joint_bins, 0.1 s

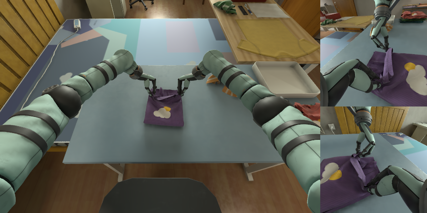R joints 61 27 -43 48 113 -86 13, 559 -99 827, -54 20 -82, 69 67 -29, 0, tips 12 37 104, 19 45 106, 4 34 102. L joints 69 21 -58 40 123 -78 7, 560 37 827, -55 -19 -82, -65 71 27, 0, tips 13 -31 105, 18 -43 106, 5 -44 105. Torso joints 257. Base. Head 0 50. Camera 128 0 1371, 55 0 -83, 0 -100 0

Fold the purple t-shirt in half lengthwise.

128 128 128 128 128 128 128 0 128 128 128 128 128 128 128 128 128 128 128 128 128 128 128 128 0 128 128 128 128 128 128 128 128 128 128 128 128 128 128 128
